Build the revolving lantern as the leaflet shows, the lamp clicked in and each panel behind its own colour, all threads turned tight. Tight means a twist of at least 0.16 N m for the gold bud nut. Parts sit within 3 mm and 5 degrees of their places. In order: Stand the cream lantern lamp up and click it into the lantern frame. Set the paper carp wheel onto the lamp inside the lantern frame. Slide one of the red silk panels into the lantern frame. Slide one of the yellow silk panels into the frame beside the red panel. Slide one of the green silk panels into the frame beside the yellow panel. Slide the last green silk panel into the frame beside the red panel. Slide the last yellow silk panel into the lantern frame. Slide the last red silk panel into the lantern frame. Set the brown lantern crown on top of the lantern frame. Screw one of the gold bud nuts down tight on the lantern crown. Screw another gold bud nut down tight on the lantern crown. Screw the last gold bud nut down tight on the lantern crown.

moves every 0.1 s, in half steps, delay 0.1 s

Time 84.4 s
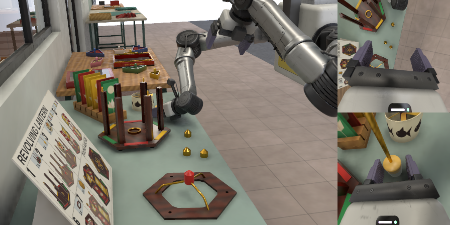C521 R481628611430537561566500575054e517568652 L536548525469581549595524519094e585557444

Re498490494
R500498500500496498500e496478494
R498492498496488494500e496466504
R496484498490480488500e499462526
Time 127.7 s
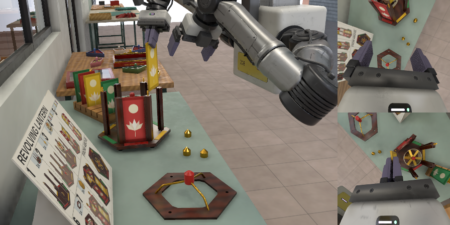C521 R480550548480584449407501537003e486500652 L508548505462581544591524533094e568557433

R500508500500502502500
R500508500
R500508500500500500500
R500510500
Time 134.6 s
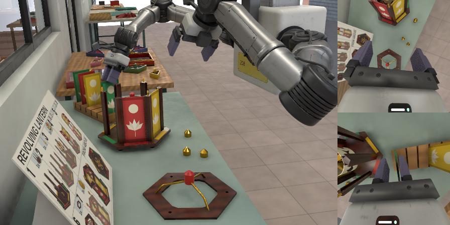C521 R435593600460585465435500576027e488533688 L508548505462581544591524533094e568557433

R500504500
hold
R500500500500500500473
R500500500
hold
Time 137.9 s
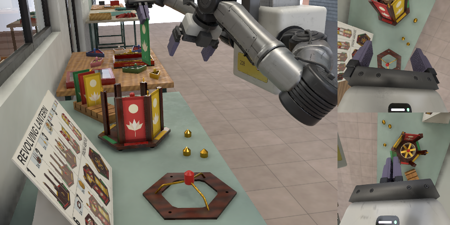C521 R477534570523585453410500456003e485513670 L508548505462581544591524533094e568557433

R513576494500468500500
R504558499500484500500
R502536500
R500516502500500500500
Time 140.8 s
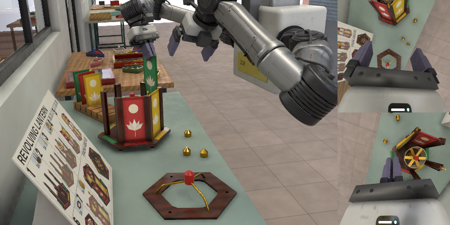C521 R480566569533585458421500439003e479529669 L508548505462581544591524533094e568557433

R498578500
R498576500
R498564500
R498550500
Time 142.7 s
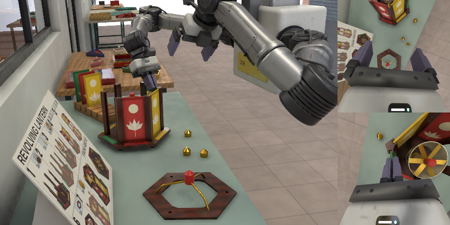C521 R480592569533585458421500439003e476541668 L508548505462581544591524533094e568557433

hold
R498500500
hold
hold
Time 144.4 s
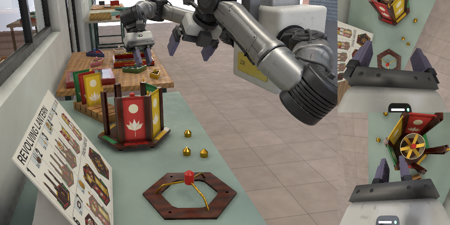C521 R472569576521584450407500462027e482531678 L508548505462581544591525533094e569557433

R412504579498542500500
R409510580498542500500e532512547
R409510580500542502500
R411508581500542502500
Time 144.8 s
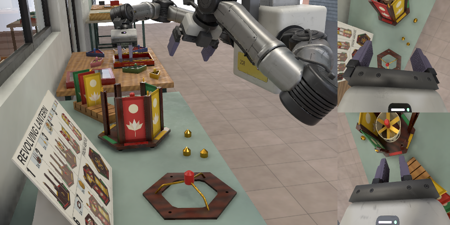C521 R452569593504583445400501494027e490534690 L508548505462581544591525533094e568557433

R411510583500542500500
R411510583500542500500
R411510583500542502500e512506514
R411510583500542502500e508502510
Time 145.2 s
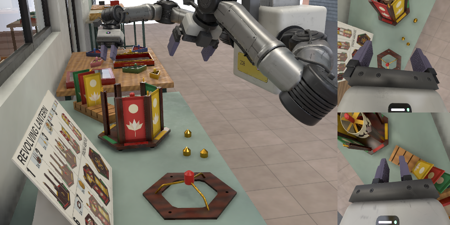C521 R433571611486583446403501525027e494537696 L508548505462581544591525533094e568557433

R411508583500542502500e502500502
R409510582500542502500
R411508581500540502500
R421510574500538502500
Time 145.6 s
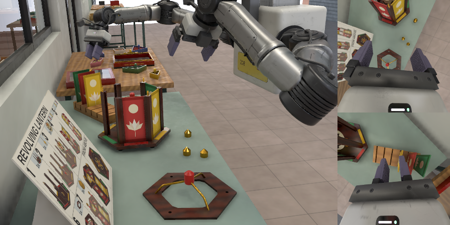C521 R413573629470583453416500554027e495537697 L508548505462581544591524533094e568557433

R433512563500532502500
R453524544500526502500
R471536525500518502500
R488538508500510500500
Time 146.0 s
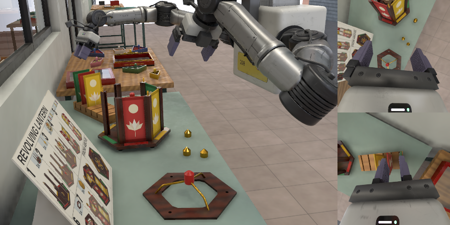C521 R399577643458582461432500573027e493539695 L508548505462581544591525533094e568557433

R496530499
R500516498
hold
hold
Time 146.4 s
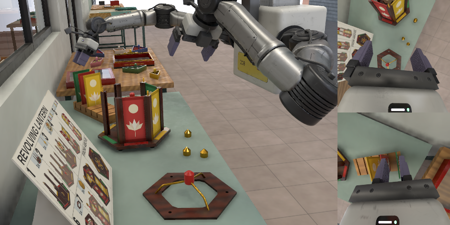C521 R397583644457582463435500576027e492541695 L508548505462581544591524533094e568557433

R500500500
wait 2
R500516500
R500532500
R500542500
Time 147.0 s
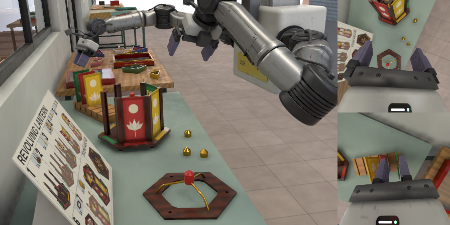C521 R397585644457582463435500576027e492542695 L508548505462581544591525533094e568557433

R500540498e496506497
R500534500
R500522500
R500514500
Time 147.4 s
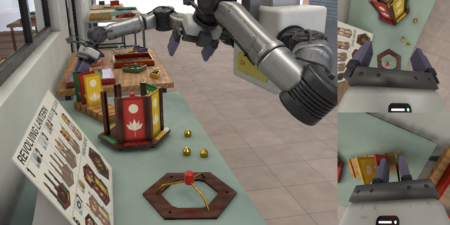C521 R397593644457582463435500576027e491544694 L508548505462581544591524533094e568557433

R500504500
hold
R500500500500500500473
R500500500
hold
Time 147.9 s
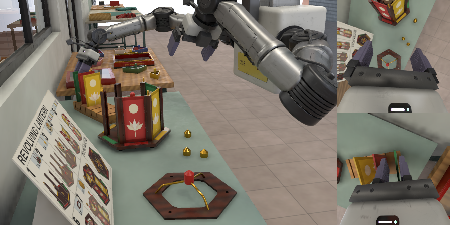C521 R397594644457582463435500576027e491544694 L508548505462581544591524533094e568557433

hold
hold
hold
hold
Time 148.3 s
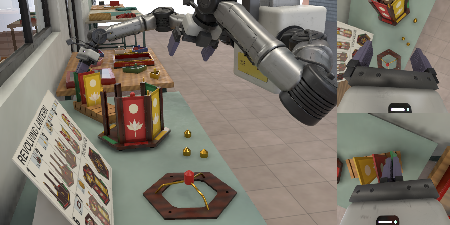C521 R397594644457582463435500576003e491544694 L508548505462581544591524533094e568557433

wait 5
R500478500
R500452500
R498428500
R498410500
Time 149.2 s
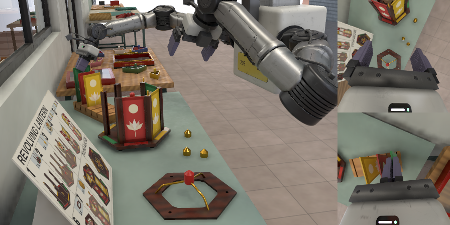C521 R397588644457582463435500576003e491543694 L508548505462581544591524533094e568557433

R500392498
R501380496500498500500e504454491
R507378485500490500500
R514382468502478500500
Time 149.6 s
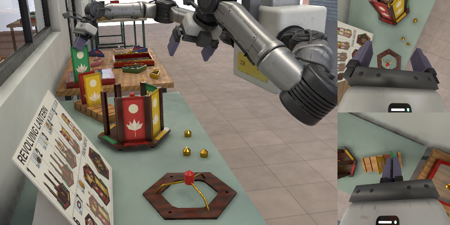C521 R398564643457582462434500575003e492535693 L508548505462581544591524533094e568557433

R525398444500462500500
R536416419500448500500
R545444401500444500500
R552466390500448500500e477480459
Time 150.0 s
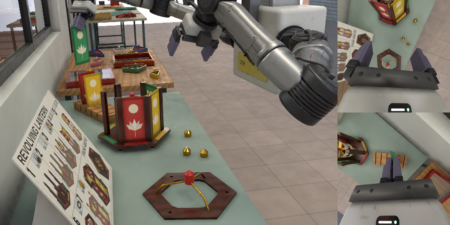C521 R404543629470582451414499551003e489527687 L508548505462581544591524533094e568557433

R555488384500452498500e479486459
R557498385500454498500e478490457
R557502383498456500500e476494455
R555502384498456500500
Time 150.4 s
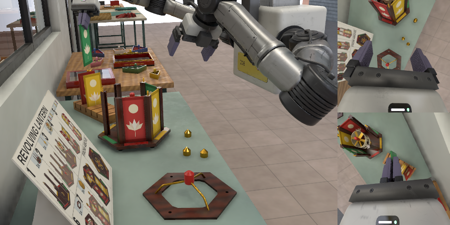C521 R416540604490582444401500517003e485524678 L508548505462581544591524533094e568557433

R555502384500456500500
R554504386500456500500
R556502387498456500500
R554502386500456500500e477494418
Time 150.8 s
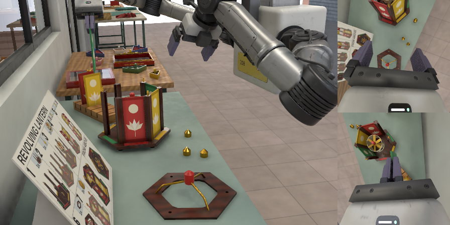C521 R428541579509582444401500484003e479523665 L508548505462581544591524533094e568557433

R554502386500458500500e479492408
R554502388500458498500e484496403
R550504398500460500500
R543504411500466500500
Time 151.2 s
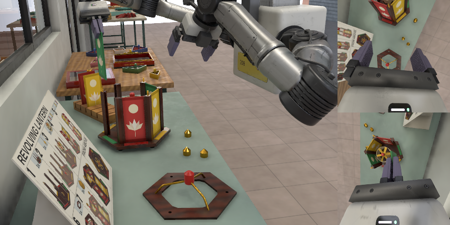C521 R440541555527582450412501453003e474523645 L508548505462581544591524533094e568557433

R530518437498474500500
R519534463498484500500
R509538483
R503532496500498500500
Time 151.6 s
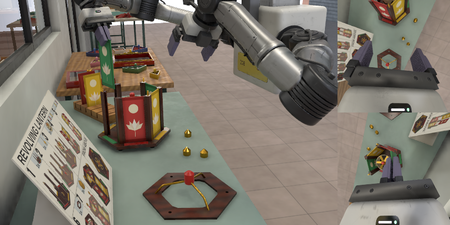C521 R446546543535582455421500439003e472525632 L508548505462581544591524533094e568557433

R498516502
R498506502
hold
hold
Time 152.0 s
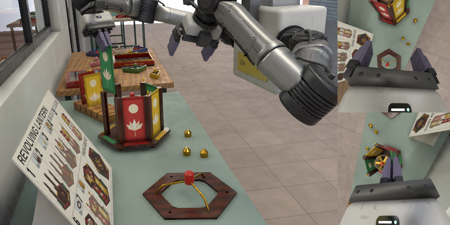C521 R446550542535582455421500438003e472527632 L508548505462581544591525533094e568557433

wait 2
R502502502500502500500
R502506502
R500508502
R500510500
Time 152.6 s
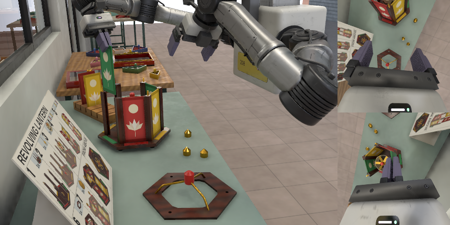C521 R447550543535582455421500439003e472528633 L508548505462581544591524533094e568557433

R500512500
R500512500
R500510500
R500508500
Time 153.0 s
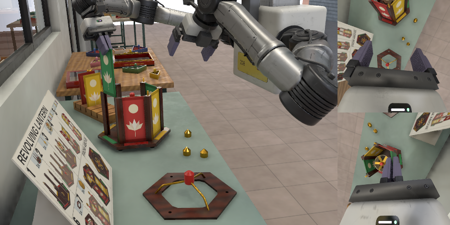C521 R446553543535582455421500439003e471529633 L508548505462581544591524533094e568557433

hold
hold
hold
R500518500
R500540500
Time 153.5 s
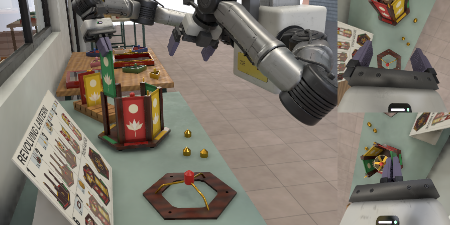C521 R446554543535582455421500439003e471529633 L508548505462581544591524533094e568557433

R500560500e495522507
R500572500
R502578500
R500580502
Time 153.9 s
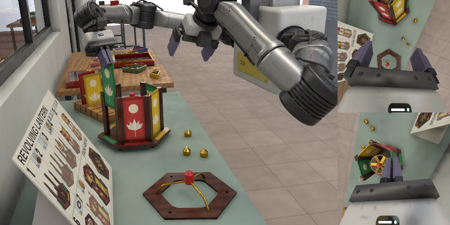C521 R447565543535582455421500439003e470534635 L508548505462581544591524533094e568557433

R500578500
R500576500
R500564500
R500550502
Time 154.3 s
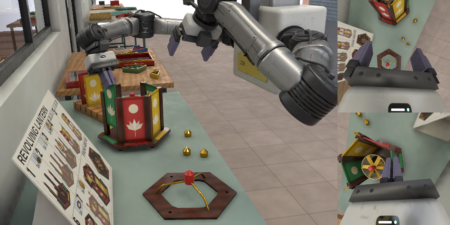C521 R447583543535582455421500439003e469544636 L508548505462581544591524533094e568557433

R500536502
R500524500
R500512500
hold
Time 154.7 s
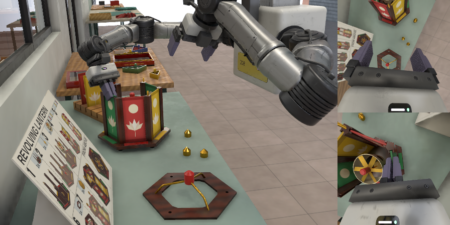C521 R447591543535582455421500439003e468548636 L508548505462581544591524533094e568557433

hold
R500500500500500500524
hold
R500498500
hold
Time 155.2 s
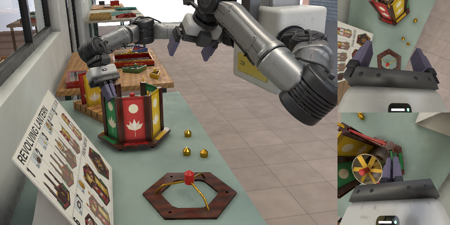C521 R447592543535582455421500439007e468549636 L508548505462581544591524533094e568557433

hold
hold
hold
hold
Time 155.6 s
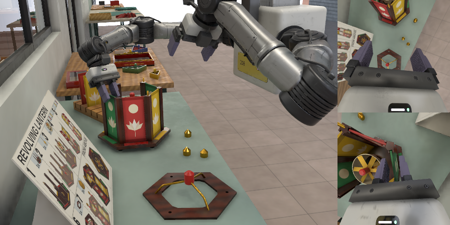C521 R447592543535582455421500439027e468548636 L508548505462581544591524533094e568557433

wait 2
R500480500e500482498
R500456500500502500500
R495432503502508500500
R494418511502518500500
R487420528500534500500
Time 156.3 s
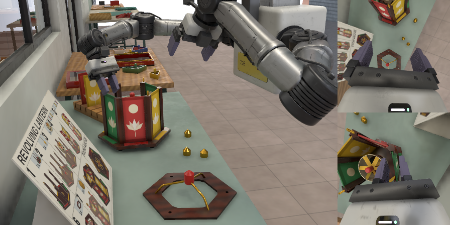C521 R446583543534582454419500441027e469543637 L508548505462581544591525533094e568557433

R476434550500548500500
R465460577500554500500
R459484598500556500500e527474603
R457502610500554500500e532480602
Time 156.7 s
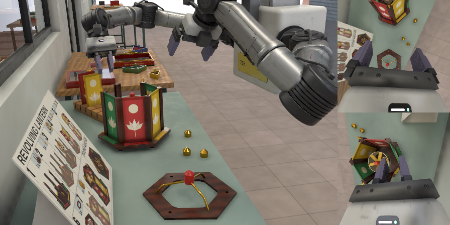C521 R441569554517582446405500470027e472534651 L508548505462581544591525533094e568557433

R456508616500552500500
R453512617500550500500
R453512617502550500500
R454510615502552500500
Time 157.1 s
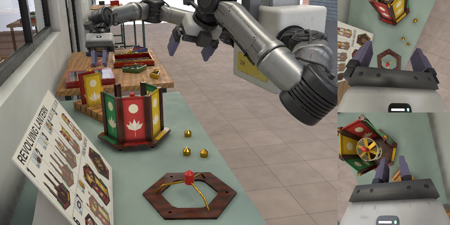C521 R431570578495582443400500510027e479532673 L508548505462581544591524533094e568557433

R454510615500552500500e541496565
R453512617500550500500
R453512619502550500500
R459512610502548500500
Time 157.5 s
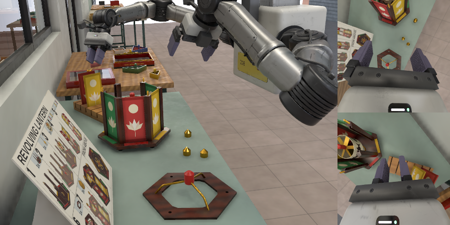C521 R421572604474582450412500547027e488532688 L508548505462581544591524533094e568557433

R464512595502542500500
R475524568500534500500
R484536542500524500500
R493540517500512500500
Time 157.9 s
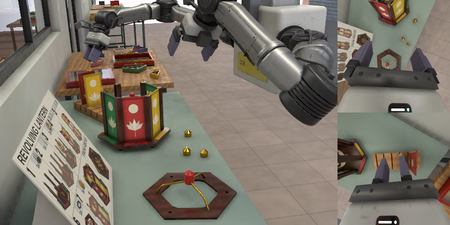C521 R413576624459583461431500572027e494535696 L508548505462581544591524533094e568557433

R497532504502504500500e500502500
R500516500
R500504500500500500500
hold
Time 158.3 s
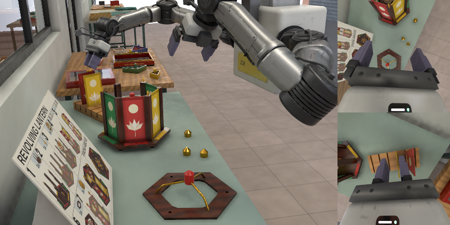C521 R412583627457583464435499576027e494536696 L508548505462581544591524533094e568557433

hold
hold
R500516498
R498532498
R498542498
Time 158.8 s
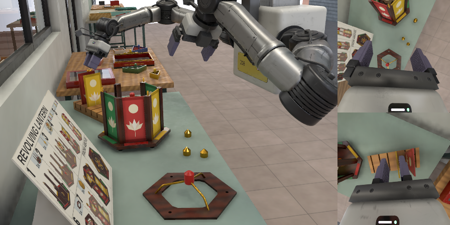C521 R412584627457583464435500576027e494536696 L508548505462581544591525533094e568557433

R500544498
R500536500
R500526500
R500512500
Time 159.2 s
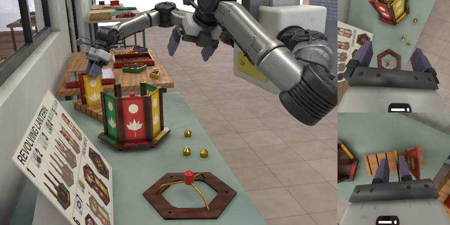C521 R412593626457583464435500576027e493539696 L508548505462581544591524533094e568557433

hold
R500500500
R500500500500500500473
hold
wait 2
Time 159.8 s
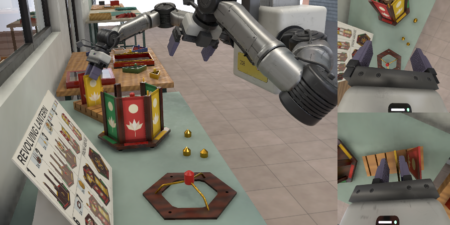C521 R412594626457583464435500576027e493540695 L508548505462581544591524533094e568557433

hold
hold
hold
hold
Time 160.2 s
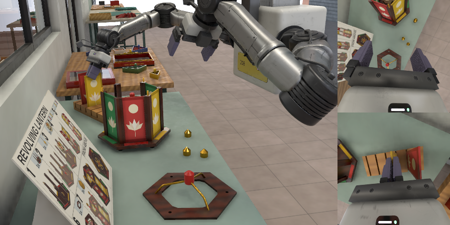C521 R412594626457583464435500576003e493540695 L508548505462581544591524533094e568557433

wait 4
R500480500
R500454500
R500430498500498500500e508470501
R501412492500494500500
